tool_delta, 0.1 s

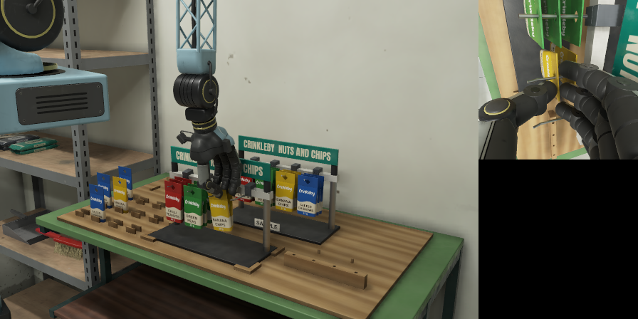R -49 422 1259, 19 95 24, 59 -31 75, 1, tips 0 -14 176, 30 9 177, 0 11 179, -30 8 177. Camera 614, 0 26 96, 100 0 0

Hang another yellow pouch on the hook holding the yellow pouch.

R500500500500500500510t500494499i500506500m500507499r500508500
